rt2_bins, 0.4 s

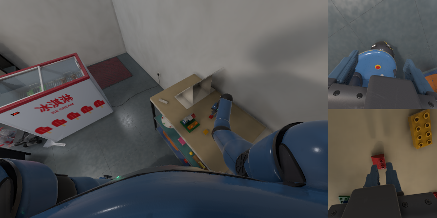R 525 -497 906, 0 0 -100, -73 -68 0, 18. L 121 452 651, 0 0 -100, 98 -18 0, 94. Base. Camera 100 -7 1732, 54 -6 -84, -11 -99 0

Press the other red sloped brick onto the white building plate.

0 129 129 117 128 128 130 218 128 128 128 128 128 128 0 128 128 128
